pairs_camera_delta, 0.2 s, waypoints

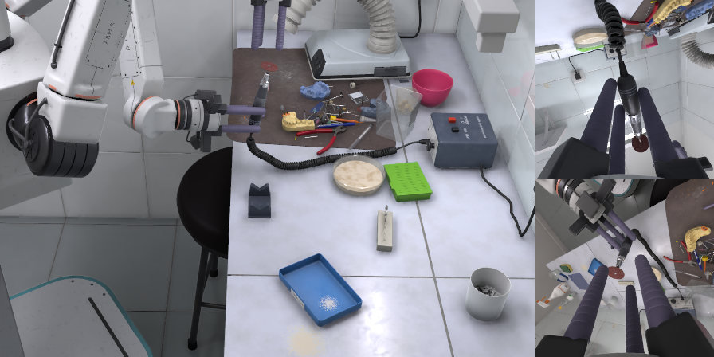R -7 -288 1664, -9 95 31, -38 -32 87, 47. L -25 -136 1720, 93 -1 37, -30 -63 72, 38. Camera 1153, 3 -77 -64

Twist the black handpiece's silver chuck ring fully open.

R: position x=-2 y=+1 z=+9 rotation rx=-0.4 ry=+0.4 rz=+0.3 | L: position x=-1 y=+0 z=-1 rotation rx=+0.5 ry=+0.6 rz=-0.1 grip=-9
